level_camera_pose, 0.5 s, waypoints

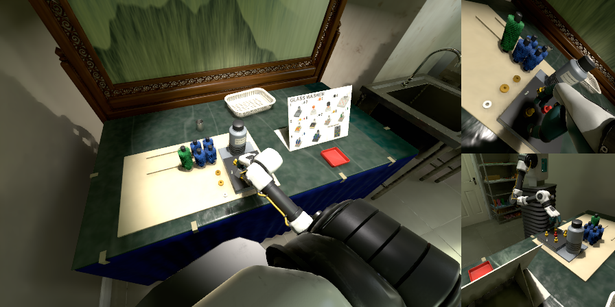R 65 633 425, 0 100 -1, -45 1 89, 44, tips 15 17 124, 24 76 126, 6 76 125, -10 41 66, -21 39 60. Base. Head -32 49. Camera 745, 0 76 65, 100 0 0
R516658356500600499455501589044t500500500i500500500m500500500r500500500l500500500 B500500500 E500500

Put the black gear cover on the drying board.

R529662356501600499468501595044
